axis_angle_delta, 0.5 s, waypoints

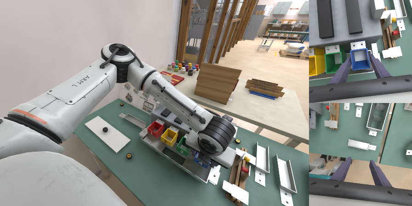R 320 -335 1092, 0 0 -100, 0 -100 0, 63. L 452 41 916, 35 0 -94, -1 -100 0, 63. Base. Head 36 37. Camera 140 51 1373, 64 47 -60, 59 -81 0

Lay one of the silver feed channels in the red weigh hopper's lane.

left position: 0.0 0.0 2.6; rotation: 0.30 0.49 -0.82 0.1
base: 0.0 0.0 0.0
head: -0.2 0.0
